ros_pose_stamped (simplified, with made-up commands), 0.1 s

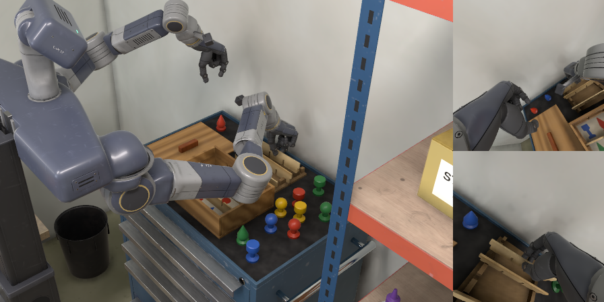R 691 -65 70, -3 0 -100, 100 -1 -3, 0, tips 15 39 124, 24 53 125, 6 54 125, -10 40 61, -21 40 55. L 580 107 297, 0 0 -100, -100 0 0, 24, tips 15 -20 124, 15 -74 125, 6 -43 74, -10 -40 66, -22 -39 60. Base. Camera -350 -1043 1090, 53 62 -58, 76 -65 0
right_pose: {position: {x: 0.6907, y: -0.0650, z: 0.0697}, orientation: {x: -0.709, y: -0.705, z: 0.012, w: 0.009}}
right_gripper: {position: 0.0000}
right_thumb: {thumb_x: 0.0148, thumb_y: 0.0390, thumb_z: 0.1237}
right_index: {index_x: 0.0237, index_y: 0.0529, index_z: 0.1252}
right_middle: {middle_x: 0.0059, middle_y: 0.0535, middle_z: 0.1247}
right_ring: {ring_x: -0.0098, ring_y: 0.0399, ring_z: 0.0612}
right_little: {little_x: -0.0208, little_y: 0.0397, little_z: 0.0550}
left_pose: {position: {x: 0.5796, y: 0.1066, z: 0.2972}, orientation: {x: 0.707, y: -0.707, z: -0.001, w: 0.001}}
left_gripper: {position: 0.0240}
left_thumb: {thumb_x: 0.0147, thumb_y: -0.0198, thumb_z: 0.1241}
left_index: {index_x: 0.0153, index_y: -0.0741, index_z: 0.1251}
left_middle: {middle_x: 0.0064, middle_y: -0.0434, middle_z: 0.0741}
left_ring: {ring_x: -0.0099, ring_y: -0.0402, ring_z: 0.0659}
left_little: {little_x: -0.0216, little_y: -0.0393, little_z: 0.0596}
base: {forward: 0.0000, left: 0.0000, turn_left: 0.000}

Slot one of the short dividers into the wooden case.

right_pose: {position: {x: 0.6886, y: -0.0641, z: 0.0940}, orientation: {x: -0.684, y: -0.729, z: 0.008, w: 0.009}}
right_thumb: {thumb_x: 0.0168, thumb_y: 0.0510, thumb_z: 0.1190}
right_index: {index_x: 0.0219, index_y: 0.0454, index_z: 0.1222}
right_middle: {middle_x: 0.0055, middle_y: 0.0477, middle_z: 0.1219}
right_ring: {ring_x: -0.0098, ring_y: 0.0399, ring_z: 0.0589}
right_little: {little_x: -0.0207, little_y: 0.0397, little_z: 0.0535}
left_pose: {position: {x: 0.5792, y: 0.1067, z: 0.2974}, orientation: {x: 0.707, y: -0.707, z: -0.002, w: 0.000}}
left_gripper: {position: 0.0244}
left_thumb: {thumb_x: 0.0147, thumb_y: -0.0193, thumb_z: 0.1246}
left_index: {index_x: 0.0153, index_y: -0.0743, index_z: 0.1252}
left_middle: {middle_x: 0.0061, middle_y: -0.0435, middle_z: 0.0734}
left_ring: {ring_x: -0.0099, ring_y: -0.0402, ring_z: 0.0660}
left_little: {little_x: -0.0214, little_y: -0.0393, little_z: 0.0597}
base: {forward: -0.0001, left: 0.0002, turn_left: 0.000}
